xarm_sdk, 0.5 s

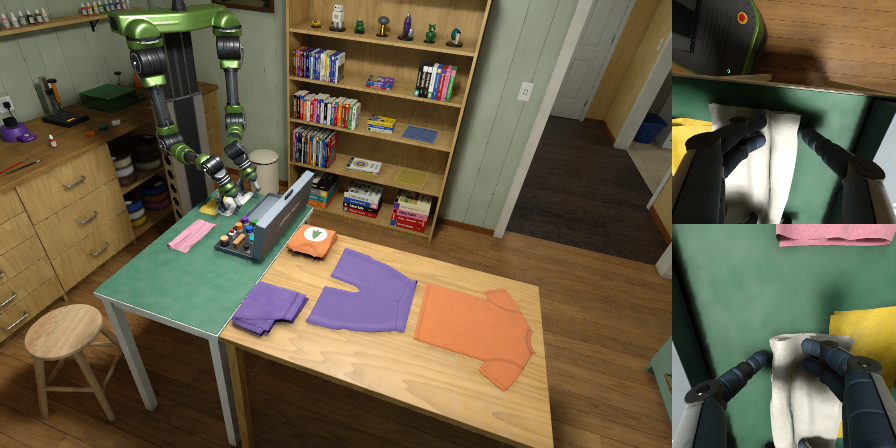R 540 -220 818, -4 -1 -100, -93 -36 4, 38, tips 0 -28 146, 12 27 147, -12 27 147. L 491 -58 819, -4 -2 -100, 94 33 -4, 38, tips 0 28 145, 12 -27 146, -12 -27 146. Base. Camera 1856 -1167 1895, -48 66 -58, 78 62 6
right.set_servo_cartesian([539.8, -219.8, 818.2, 177.4, 0.2, -68.9])
right.set_gripper_position(254)
right.move_thumb(0.0, -27.7, 145.6)
right.move_index(11.5, 27.0, 146.8)
right.move_middle(-11.5, 27.1, 146.7)
left.set_servo_cartesian([490.9, -57.7, 818.7, -177.4, 0.0, 109.2])
left.set_gripper_position(257)
left.move_thumb(0.0, 28.2, 145.1)
left.move_index(11.5, -26.8, 146.3)
left.move_middle(-11.5, -27.2, 146.3)
base.move(0.0, 0.0, 0.0)

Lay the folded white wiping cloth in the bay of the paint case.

right.set_servo_cartesian([537.2, -220.7, 816.0, 177.4, 0.2, -68.8])
right.set_gripper_position(187)
right.move_thumb(0.0, -22.6, 145.5)
right.move_index(11.5, 22.0, 146.8)
right.move_middle(-11.5, 22.1, 146.8)
left.set_servo_cartesian([488.2, -58.7, 815.8, -177.4, 0.1, 109.2])
left.set_gripper_position(204)
left.move_thumb(0.0, 24.2, 145.0)
left.move_index(11.5, -22.8, 146.3)
left.move_middle(-11.5, -23.2, 146.3)
